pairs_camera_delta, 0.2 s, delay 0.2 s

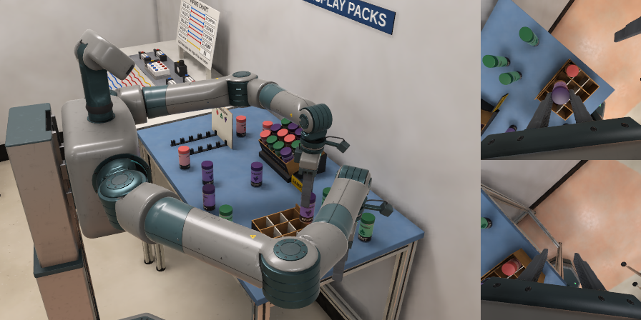R 255 270 1242, 0 85 53, -34 50 -80, 66. L 193 110 1417, -2 85 53, -26 51 -82, 41. Base. Camera 1025, 0 -85 -53

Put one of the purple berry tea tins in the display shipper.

R: position x=+0 y=-1 z=+0 | L: position x=+8 y=+6 z=-11 rotation rx=-0.6 ry=+1.0 rz=-0.5 grip=-9 | base forward=+0 left=+0 turn_left=+0.0
